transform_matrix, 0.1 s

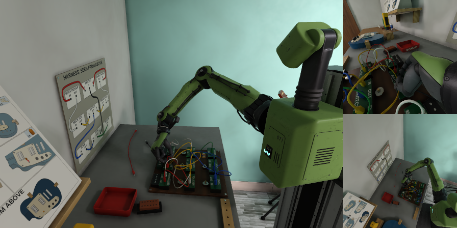R 399 -313 837, -30 55 -78, 85 52 4, 0, tips 19 35 106, 19 54 109, 7 45 63, -10 43 56. Base. Camera 546 500 1412, -19 -91 -38, -98 21 -2
matrix: -0.425 0.855 -0.298 0.399 0.656 0.518 0.550 -0.313 0.624 0.038 -0.780 0.837; gripper: 0.000; thumb: 0.019 0.035 0.106; index: 0.019 0.054 0.109; middle: 0.007 0.045 0.063; ring: -0.010 0.043 0.056
base: 0.000 0.000 0.000

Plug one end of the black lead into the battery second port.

matrix: -0.409 0.867 -0.283 0.399 0.667 0.496 0.556 -0.313 0.623 0.039 -0.782 0.831; thumb: 0.021 0.056 0.093; index: 0.024 0.034 0.093; ring: -0.010 0.044 0.055
